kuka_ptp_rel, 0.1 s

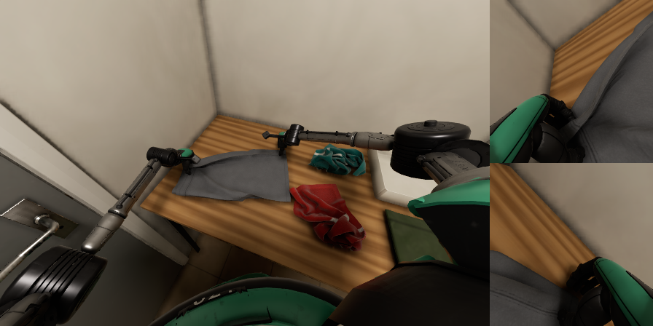R joints 70 51 -97 72 36 -42 77, 611 -387 21, 6 -2 -100, 92 -39 6, 37, tips 15 21 124, 21 73 125, 4 73 125, -12 73 122, -27 75 109. L joints 41 11 -40 64 25 -50 9, 622 45 23, 4 0 -100, -93 38 -4, 37, tips 15 -21 124, 21 -73 126, 4 -73 125, -13 -73 122, -27 -75 109. Torso joints 332. Base. Head -17 46. Camera 110 -47 589, 63 -19 -76, -30 -96 0

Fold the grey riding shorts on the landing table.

R: PTP_REL {A1 -0.02, A2 -0.67, A3 0.07, A4 -1.41, A5 0.62, A6 0.56, A7 -0.75}
L: PTP_REL {A1 0.87, A2 -0.75, A3 0.00, A4 -1.72, A5 0.22, A6 0.46, A7 -0.50}
L: GRIP(36.5)
